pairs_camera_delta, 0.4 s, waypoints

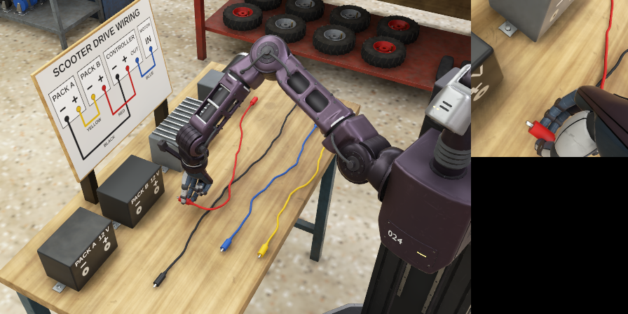R -126 110 1390, -33 92 22, 43 -7 90, 12, tips 13 28 103, 19 52 104, 5 53 104, -9 36 47, -18 35 43. Base. Camera 1072, 0 -73 -68

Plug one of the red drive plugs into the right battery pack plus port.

position x=-46 y=-13 z=+18 rotation rx=-0.3 ry=+0.3 rz=-0.4 grip=-12 thumb thumb_x=+1 thumb_y=+7 thumb_z=-2 index index_x=+0 index_y=-3 index_z=-1 middle middle_x=-1 middle_y=-5 middle_z=-2 ring ring_x=+0 ring_y=-1 ring_z=+1 little little_x=+0 little_y=+0 little_z=+0 | base forward=+0 left=+0 turn_left=+0.0
